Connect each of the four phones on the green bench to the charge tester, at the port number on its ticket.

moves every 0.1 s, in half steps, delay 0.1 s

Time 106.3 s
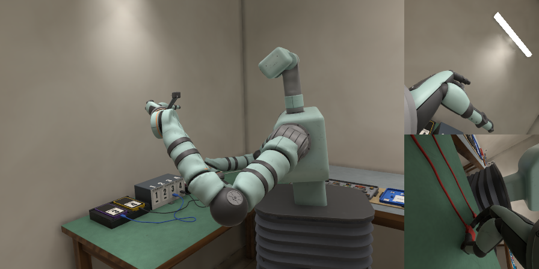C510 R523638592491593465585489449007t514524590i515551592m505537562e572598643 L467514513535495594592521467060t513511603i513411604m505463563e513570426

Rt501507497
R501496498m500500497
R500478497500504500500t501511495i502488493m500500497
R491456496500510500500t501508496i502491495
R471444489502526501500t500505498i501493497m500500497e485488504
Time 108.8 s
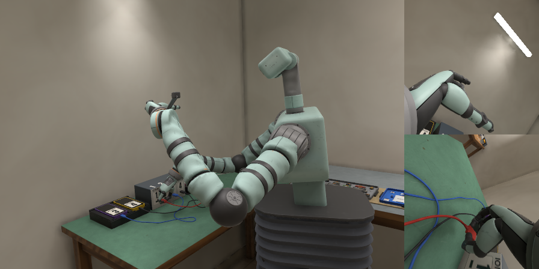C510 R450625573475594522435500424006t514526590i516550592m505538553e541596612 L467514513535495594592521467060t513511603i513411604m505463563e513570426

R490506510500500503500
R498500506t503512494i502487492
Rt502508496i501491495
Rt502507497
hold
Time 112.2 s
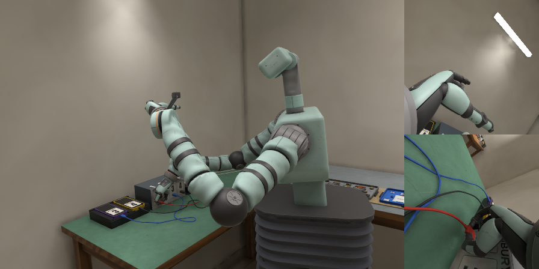C510 R445630584477596517438499422006t514525591i517550592m505538553e538592615 L467514513535495594592521467060t513511603i513411604m505463563e513570426

R507494493t502515492i501486491
R513490482502500501500t502516492i501485490
R514486473503502502500t502513493i501487492
R513484468505504504500t501508496i499492495
R509484470505504504500
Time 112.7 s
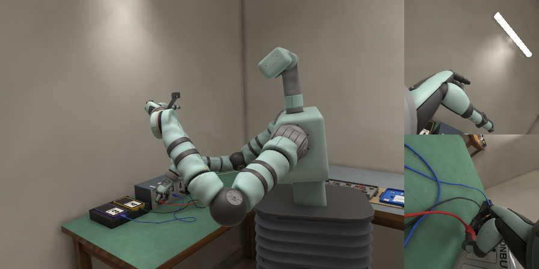C510 R447628580476595519437499422006t514525591i515550592m505538553e539593615 L467514513535495594592521467060t513511603i513411604m505463563e513570426

R506486475505504504500
R503488482
R503492490
hold
R503496500
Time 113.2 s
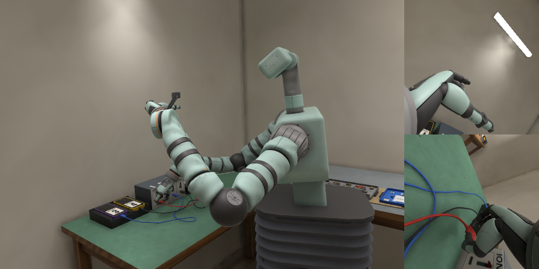C510 R448626575474594522435500424006t514525590i515550592m505538553e539594612 L467514513535495594592521467060t513511603i513411604m505463563e513570426

hold
hold
hold
hold
hold
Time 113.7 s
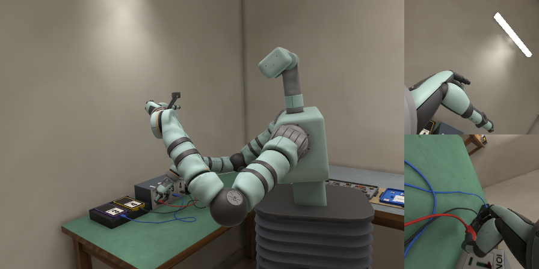C510 R448626574474594522435500424006t514525590i515551592m505538553e539594612 L467514513535495594592521467060t513511603i513411604m505463563e513570426

hold
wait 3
R504504515497500500500
R506512529494500498500
R504512535492500497500
R499510536494500498500
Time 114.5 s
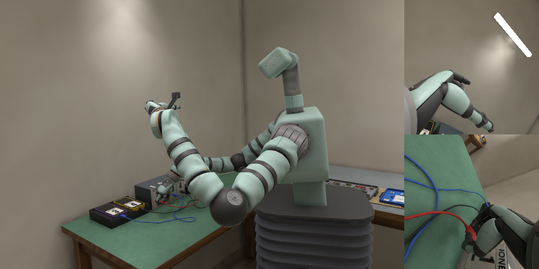C510 R448628577475595520435499424006t514525590i515551592m505538553e540594614 L467514512535495594592521467060t513511603i513411604m505463563e513570426

R496508526
R496502516
R497498510
hold
hold
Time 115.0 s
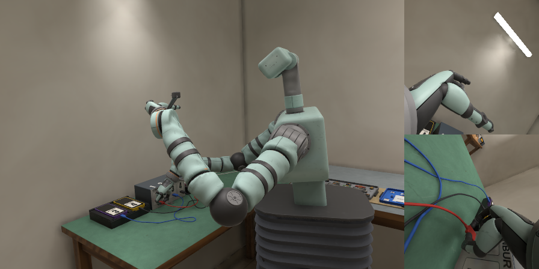C510 R447630583476595518435498424006t514525590i515551592m505538553e540594616 L467514513535495594592521467060t513511603i513411604m505463563e513570426

hold
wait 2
R502498501498500499500
R500498503
R498496503
R496496505
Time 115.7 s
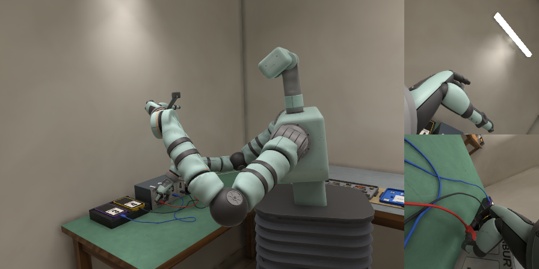C510 R446630584477596517435498424006t514525590i515551592m505538553e540593616 L467514513535495594592521467060t513511603i513411604m505463563e513570426

R498496506
R499498504
hold
Ri502490495
Rt501507497i502491495
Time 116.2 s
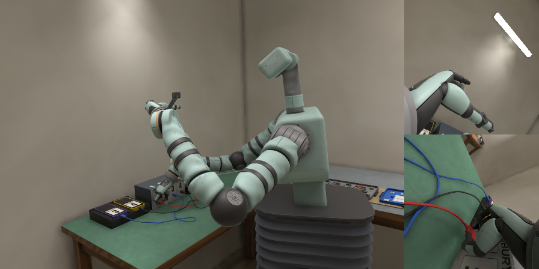C510 R445630584476596517435498424006t514525590i515551592m505538553e539593616 L467514512535495594592521467060t513511603i513411604m505463563e513570426

hold
Rt501509496i502490494
R500496503500498500500t500510495i502489493
R500496503501496498500
R499496504501496498500t500512495i502487493
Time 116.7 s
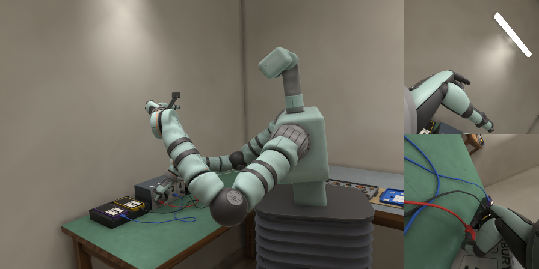C510 R445630584477596517436498423006t515525590i516550592m505538553e539592616 L467514513535495594592521467060t513511603i513411604m505463563e513570426

R495498506501494498500t500514493i502485491
R494498508502494497500t501516492i503484490
R494496508504492498500t501519490i503482488
R494498508504492498500t502521488i504480486
R494498508502494497500t502523486i505479484
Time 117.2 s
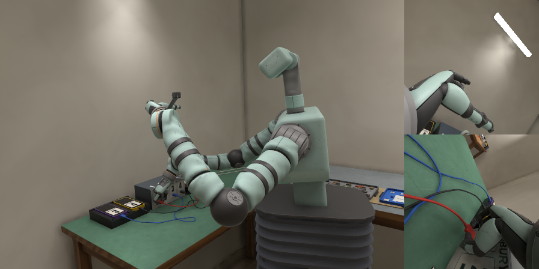C510 R444630585478596518441501419006t515525591i515550592m505538553e537590615 L467514512535495594592521467060t513511603i513411604m505463563e513570426

hold
hold
R498498506
hold
hold
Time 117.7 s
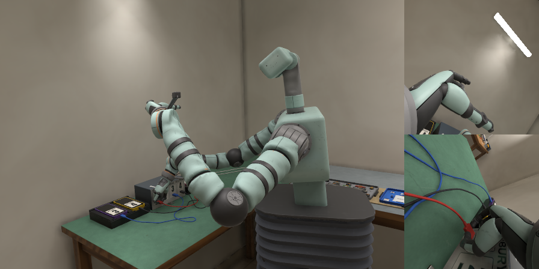C510 R444630585479596518443503418006t517525591i515550592m505538553e535588614 L467514512535495594592521467060t513511603i513411604m505463563e513570426

R498498506500498500500t499512494i502488493
R499498504t500499500i500499500
Ri500501500
R502498504t500498500i500502500
R504496501t499498500i500502500
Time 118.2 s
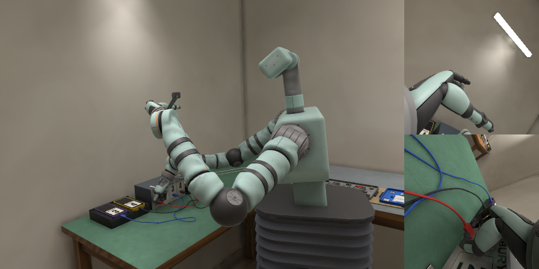C510 R444630586479596518443503418008t517524591i515551592m505538553e535588614 L467514513535495594592521467060t513511603i513411604m505463563e513570426

Rt499497500i500503500
Rt498496500i499506500m500499504
Rt498498500i499504500m500500505
Rt498500500m500500505
Rm500500505
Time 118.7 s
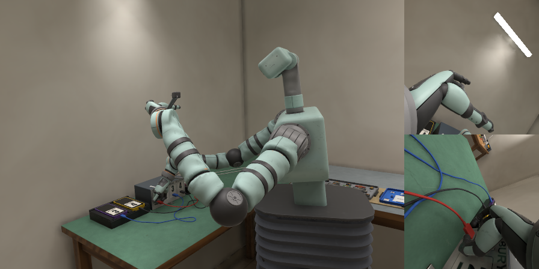C510 R444630586479596518443503418014t515520591i514557592m505537556e535589615 L467514513535495594592521467060t513511603i513411604m505463563e513570426

R506498499502502501500m500500504
R519500487502506504500m500499504
R531500478501510508500t500503500i500497500
R523498485501512508500t501505500i501494500
R510498497501510508500
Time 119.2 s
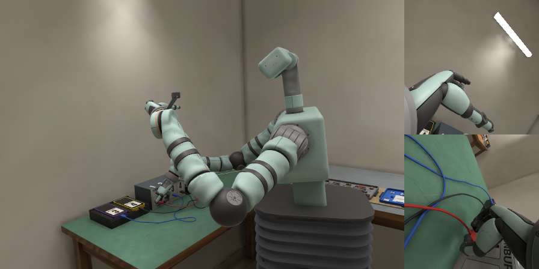C510 R448631582476595521439502421011t514522591i514555592m505536562e539593616 L467514513535495594592521467060t513511603i513411604m505463563e513570426

R502498501501506506500t500504500i501494500
R500498503i501494500
R500496503i501494500
Rt500502499i501494499
Rt500503499i500495499
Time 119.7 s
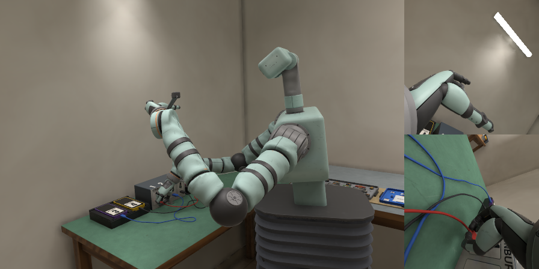C510 R447631583474594523436501424001t515527591i516546592m505536562e541595616 L467514513535495594592521467060t513511603i513411604m505463563e513570426

Rt500504499
R500496503t500500499i500499500
R499496504t501507497i502493496m500500499
R498496506t502513493i503487491m500500497
R494496508t502518490i502484487
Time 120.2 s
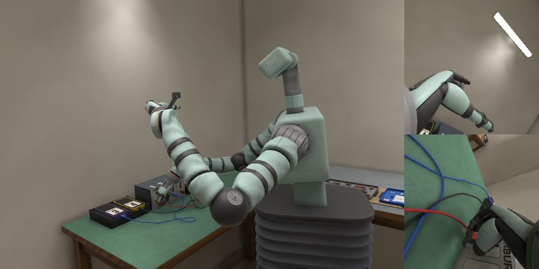C510 R447631583474594523436500423000t515529590i519542592m505536562e541594616 L467514513535495594592521467060t513511603i513411604m505463563e513570426

R493496510i501485488m500500497
R489498515m500500497
R487498518
R487498518m500500497
R490498517
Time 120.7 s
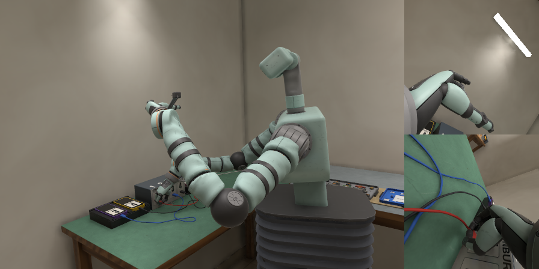C510 R446631583474594522436500423000t516530589i516542591m506536557e539593615 L467514512535495594592521467060t513511603i513411604m505463563e513570426

hold
R489496519m500500498
hold
hold
R495496514t501513493i503488491m500501499
R499496509t500510495i502490493m500501499
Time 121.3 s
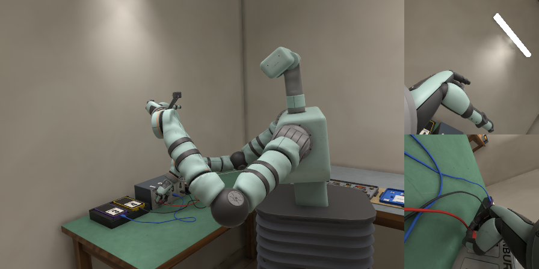C510 R446631583474594522436500423000t516530589i516542591m506536554e539593615 L468514512535495594592521467060t513511603i513411604m505463563e513570426

R502496504t500508497i502492495m500501499
R504496501t500507498i501493496
R506496499t500506498i501494496
R507496497t500505498i501494497
Ri499495497
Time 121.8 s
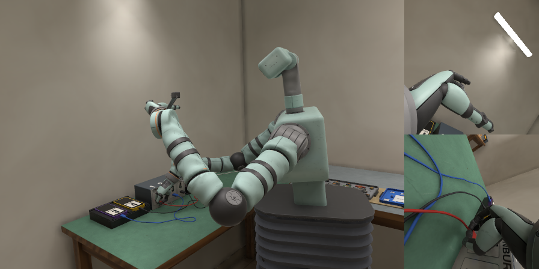C510 R446631583474594523435500424000t515530590i518543592m506538553e540594615 L467514513535495594592521467060t513511603i513411604m505463563e513570426

Rt500504498
hold
Rm500500501
Rt501504499i501496498
Rt500502499i500499498m500500502
R502496501t500498500i499506500m500497504
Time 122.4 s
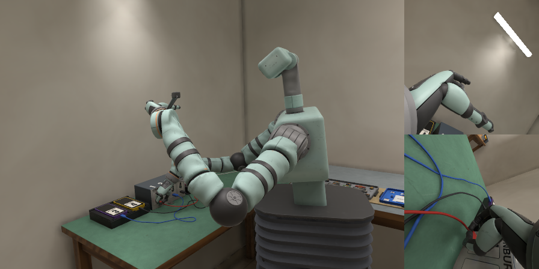C510 R446631583474594523436501424000t514529590i516543592m506538554e540594615 L467514513535495594592521467060t513511603i513411604m505463563e513570426

R503496500t500495500i498511499m500499507
R504490498i499511500
R507474497i499506500m500501504
R514454498500498500500i500502500m500501503
R537440497500482500500t500496500i499504500
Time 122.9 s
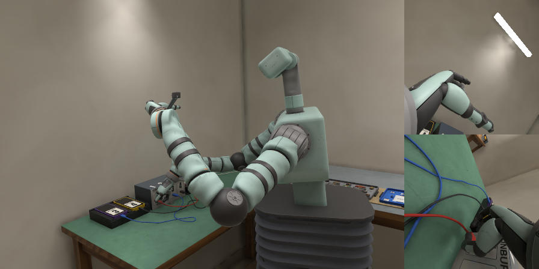C510 R447628582474594522436500424008t514525590i515554591m506536561e540594616 L467514513535495594592521467060t513511603i513411604m505463563e513570426

R561436494500466500500
R576450498500454500500
R583468501498448499500i500501500
R580480501498446499500
R576488503498444499500
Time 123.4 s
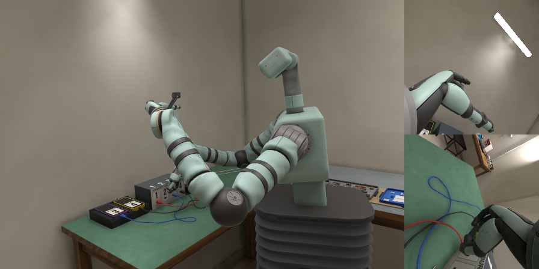C510 R462615581467594513463500407014t514521590i514558592m506537563e546594627 L467514513535495594592521467060t513511603i513411604m505463563e513570426

R574492504500444497500
R571494504500444497500e517496524
R569494503500444497500e515496521
R568496505498444499500
R566498504498444499500
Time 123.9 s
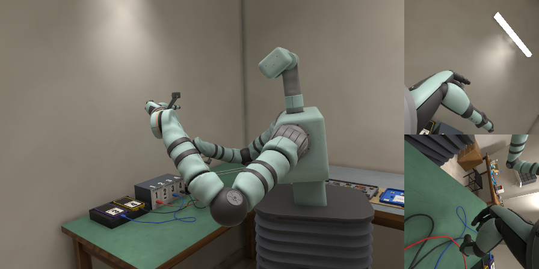C510 R482613581465594496515501401014t514521590i514558592m506537563e553593636 L467514513535495594592521467060t513511603i513411604m505463563e513570426

R566498504500444497500
R566500504501444498500
R565500502500444500500
R566502501500446497500
R568502502500446497500
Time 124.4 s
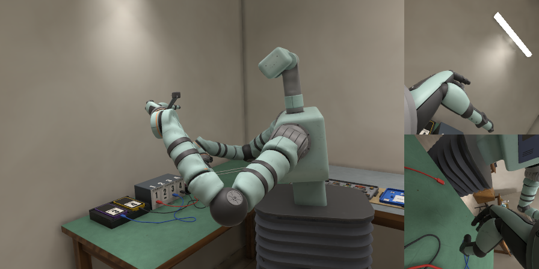C510 R500613581472594479562501422014t514521590i514558592m506537563e555589642 L467514513535495594592521467060t513511603i513411604m505463563e513570426

R569504503500444497500e503490510
R572506503500444497500
R578508502500444500500
R580512501500446500500
R579520500500450497500
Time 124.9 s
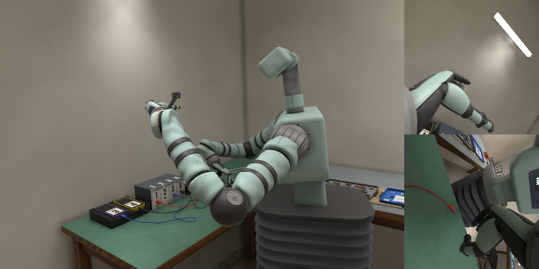C510 R519615581486594468593501463014t514521590i514558592m506537563e557586645 L467514513535495594592521467060t513511603i513411604m505463563e513570426

R575528502500456497500
R556532501500470497500
R537530500501486498500
R520524500500496500500e517522493
R507514500e512518494
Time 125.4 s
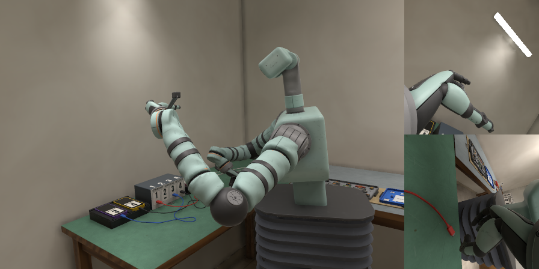C510 R536623581498594466600500495014t514521590i514558592m506537563e561589646 L467514513535495594592521467060t513511603i513411604m505463563e513570426

R503506502
R502500501
hold
hold
hold
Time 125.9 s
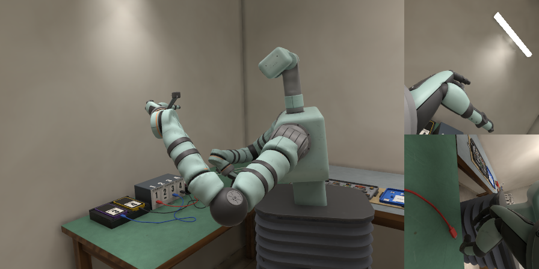C510 R537625581498594466600500495014t514521590i514558592m506537563e563591646 L467514513535495594592521467060t513511603i513411604m505463563e513570426

R503518502500504500500
R502538504500510500500
R502544501500510500500
R502542501500508500500
R502532501
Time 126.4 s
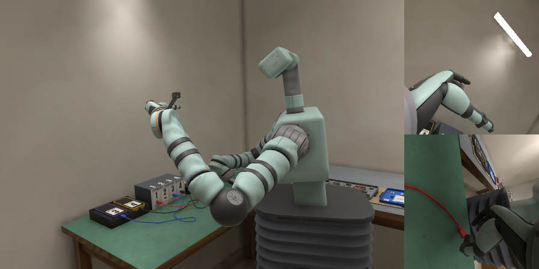C510 R536634581497594466599499489014t514521590i514558592m506537563e567595644 L467514513535495594592521467060t513511603i513411604m505463563e513570426

R502520501t500503500i500497500
R503510500t501505500i501495500
hold
R502500501t500503500i500495500
Ri500495500
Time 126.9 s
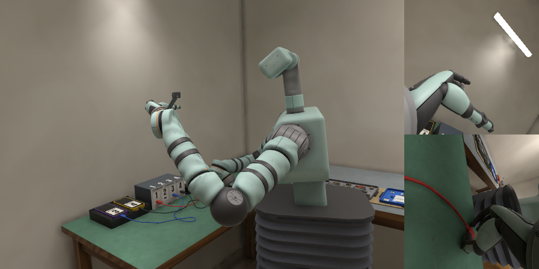C510 R537638581496594466599499488008t515525590i515554591m506537563e570599642 L467514513535495594592521467060t513511603i513411604m505463563e513570426

Rt500501500
Rt500502500i500496500
Rt500503500i500496501
Rt500500499i500499500
Rt501504498i501496498m500500498
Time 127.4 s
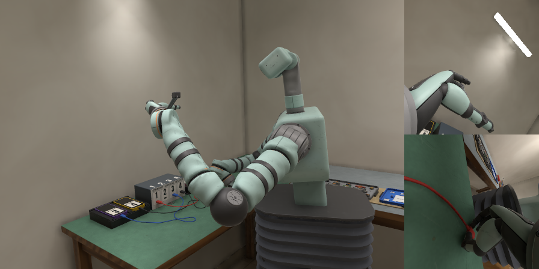C510 R537638581496594466599500488004t514527591i515550591m506537563e570599642 L467514513535495594592521467060t513511603i513411604m505463563e513570426

R500500500t501508496i501493496m500500497
R500496500500502500500t501510495i502491495
R499476504500508500500t502513493i503487492m500500497e503496507
R499454509499516502500t501512494i502488493
R494442523499530502500t501509496i502491496m500500497
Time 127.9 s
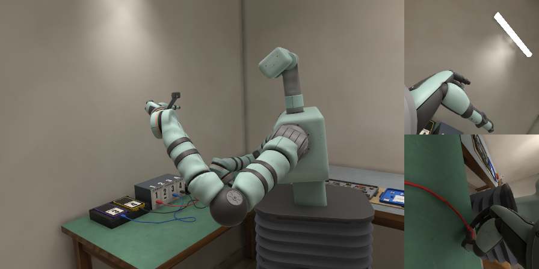C510 R536635582495594466599500483003t515527590i515549591m506537559e570598642 L467514513535495594592521467060t513511603i513411604m505463563e513570426

R488442538500546500500t501510496i501490495
R486452547500554500500t501512495i499489494m500500497
R484466550500554500500t502513493i501487492e550488526
R481476550500554500500t502515492i502486491m500500498e552496517
R480482548500556500500t502516491i502485490m500500498
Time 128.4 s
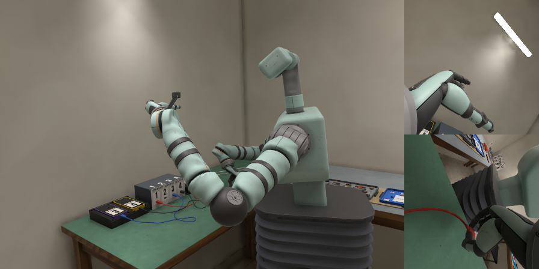C510 R531622593480594472581500442003t515528590i516549592m506537555e579592652 L467514513535495594592521467060t513511603i513411604m505463563e513570426

R482486546500554500500m500500498
R482488546500554500500m500501498
R482492546500554500500t502514493i503486491
R482494546500554500500t502512494i502488493e542508496
R482494546500554500500t502513493i503487491e540512492
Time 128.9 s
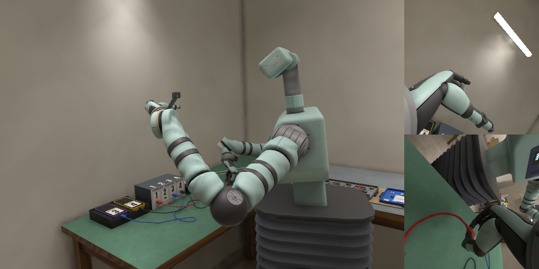C510 R525620606469594486541500409003t515528590i515549592m506538553e593591654 L467514513535495594592521467060t513511603i513411604m505463563e513570426

R480496545500554500500t502515492i503486490
R480496545502554501500t502516491i503485490
R479498546502554501500
R479498546502554501500
R478498548500554500500e519514487
